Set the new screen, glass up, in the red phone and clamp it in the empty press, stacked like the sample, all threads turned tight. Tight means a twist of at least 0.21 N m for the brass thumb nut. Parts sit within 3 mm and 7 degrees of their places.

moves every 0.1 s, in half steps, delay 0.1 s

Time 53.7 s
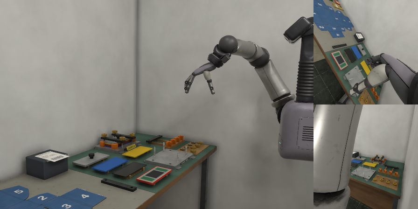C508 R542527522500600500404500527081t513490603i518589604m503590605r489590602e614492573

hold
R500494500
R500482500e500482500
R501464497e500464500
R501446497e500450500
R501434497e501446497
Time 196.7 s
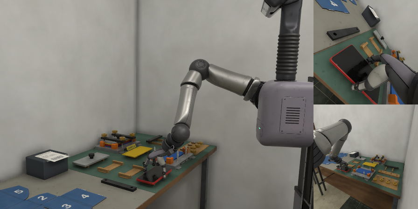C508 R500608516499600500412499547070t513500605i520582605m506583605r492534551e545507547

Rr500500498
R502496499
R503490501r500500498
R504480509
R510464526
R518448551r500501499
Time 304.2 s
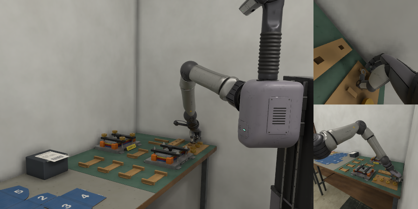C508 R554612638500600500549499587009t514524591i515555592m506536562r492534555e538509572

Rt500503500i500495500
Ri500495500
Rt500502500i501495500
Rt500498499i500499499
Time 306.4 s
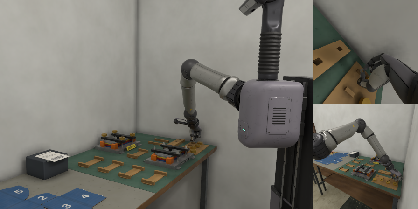C508 R554609638500600500550499587005t515526590i516549592m506538554r492536548e539507571

R461454447
R438452418
R420452393e466446412
R410456380e469448405
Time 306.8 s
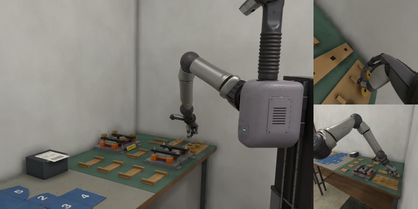C508 R544600627500600501549499587005t515526590i516549592m506538554r492536548e535496561

R405462374e476454406
R403470370e484460411
R402478368e488468418
R402484368e488478424
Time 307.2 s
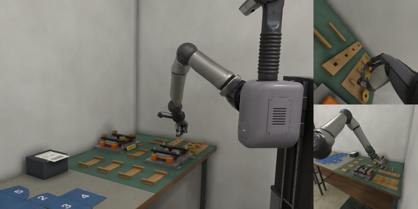C508 R528595605500600501549499587005t515526590i516549592m506538554r492536548e531489544

R400490369e488488429
R400496369e486498434
R405504374e483506442
R412508381e485512461
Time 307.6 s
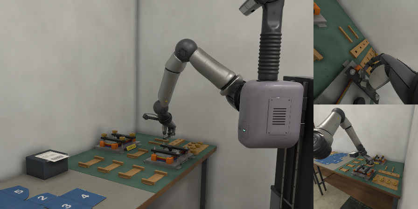C508 R513594586501600501549499587005t515526590i516549592m506538554r492536548e529488535

R428512403e487514480
R450514432
R474510461
R490506483
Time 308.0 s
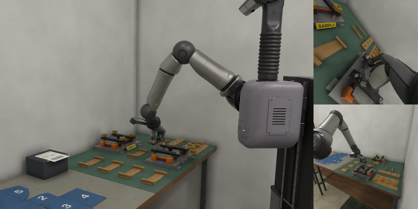C508 R500596570501600501550499587005t515526590i516549592m506538554r492536548e526491529

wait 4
R501498497
hold
hold
R502502499
R502506499
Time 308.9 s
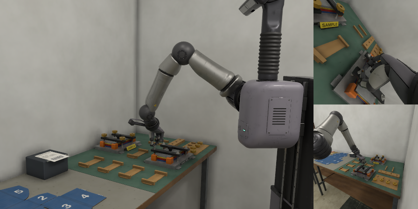C508 R500597570501600500549499587005t515526590i516549592m506538554r492536548e526491529

R502510499
R502514499
R502514499
R502510499
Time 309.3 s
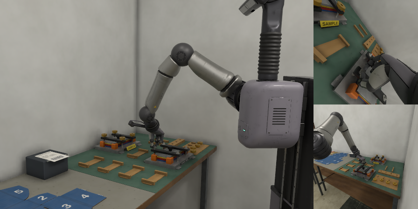C508 R500599570501600500549499587005t515526590i516549592m506538554r492536548e525492529

hold
R501502497
R501500497
hold
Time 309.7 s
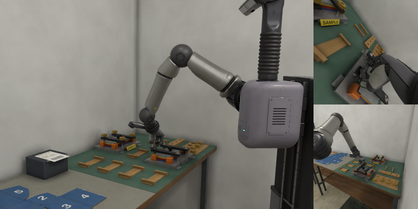C508 R500600570501600500549499587005t515526590i516549592m506538554r492536548e524493529

hold
Rt500503499i500496498
Rt500501500i500499500
Rt500499500i500501500
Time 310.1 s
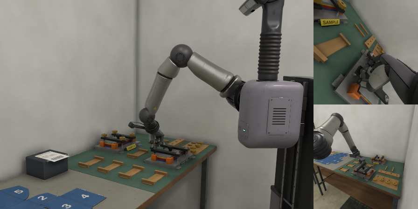C508 R500600570501600500549499587005t515526591i516549592m506538554r492536548e524493529

Rt500498500i500503500
Rt500496500i500505500
Ri499507500m500499504r500499503
Rm500500505r500498505
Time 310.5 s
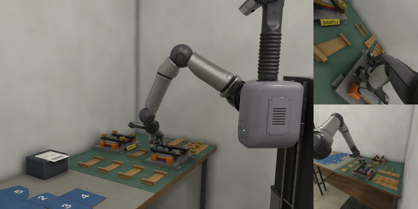C508 R500600570501600500549499587009t515523591i516552592m506538554r492536548e524493529

Rm500500505r500498505
Ri499501500m500500505r500499504
Rt499500500
R502494499
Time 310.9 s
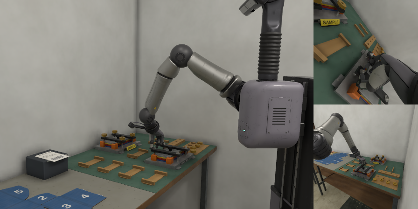C508 R500600570501600500549499587012t515522591i515556592m506537560r492533554e524493529

R502484499r500500501
R501468497
R501446497
R503430497
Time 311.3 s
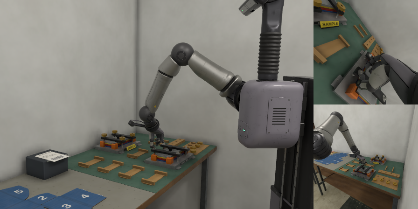C508 R500596570501600500549499587012t514522591i514556592m506537562r492533555e526490529

R502432499e535456500
R504446498e530466498
R502468499e516480497
R501484497500500500500e508490499
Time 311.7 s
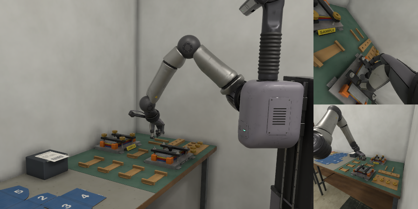C508 R500587570500600500549500587012t514522591i514556592m506537562r492533555e531485529

hold
hold
hold
B500503499
B500510496
